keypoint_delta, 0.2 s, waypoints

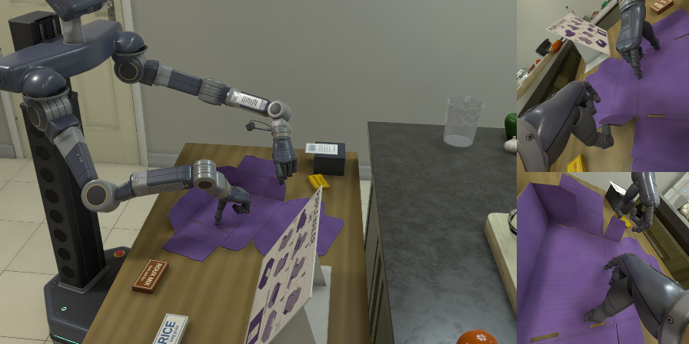R -77 994 1452, -4 100 7, 80 -1 60, 69, tips 17 -12 122, 15 100 125, 6 43 75, -10 40 66, -22 38 60. L 70 944 1575, 2 99 -17, -8 17 98, 31, tips 15 -16 107, 16 -79 109, 6 -43 74, -10 -40 66, -21 -39 60. Base. Camera 1008, 0 50 87, 100 0 0

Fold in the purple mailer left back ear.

R501514502504498506480503489t501504501i501492502m500500500r500500500l500500500 L490503477498499491497500505t503493499i501508499m500500500l500500500 B500500500
